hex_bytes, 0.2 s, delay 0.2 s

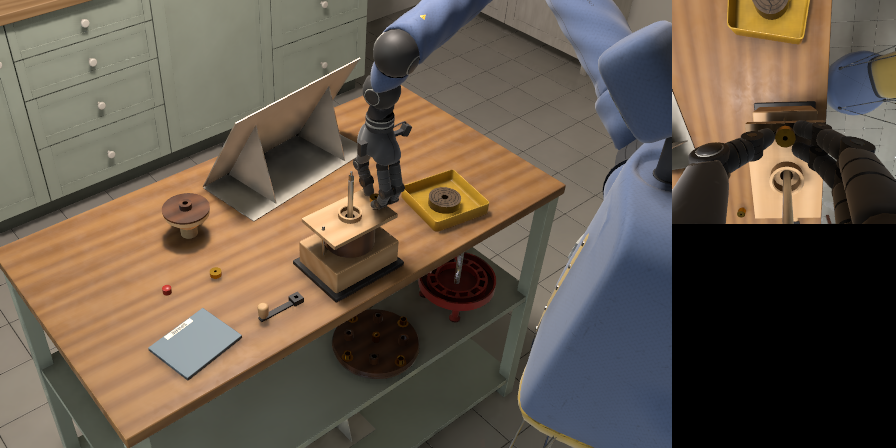R 101 1102 1410, 0 100 0, 55 1 -84, 23, tips 0 -24 176, 15 22 178, -15 21 177. Camera 2122, 1 64 76, 100 -1 0

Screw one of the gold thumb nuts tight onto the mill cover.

7F77FB8058007FD35BD6380080F800800800800800800800
